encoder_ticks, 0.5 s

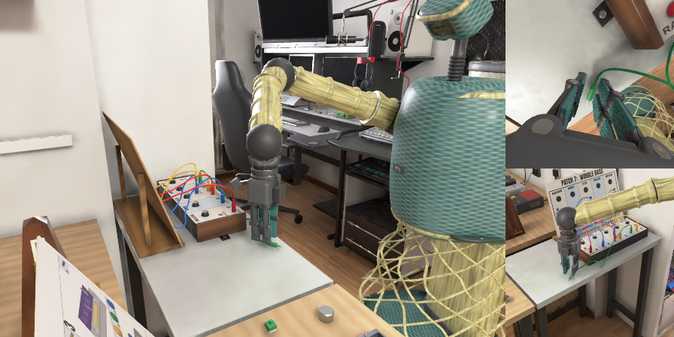R joints 111 2 70 87 113 74 115, 694 241 40, 0 0 -100, -60 -80 0, 23. Torso joints 468. Base. Camera 846 1029 471, -15 -94 -31, -99 16 -1
3311,2072,2850,3033,3335,2889,3353,23,468,0,0,2048

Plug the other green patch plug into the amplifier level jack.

3302,2077,2834,3051,3323,2866,3380,20,468,0,0,2048
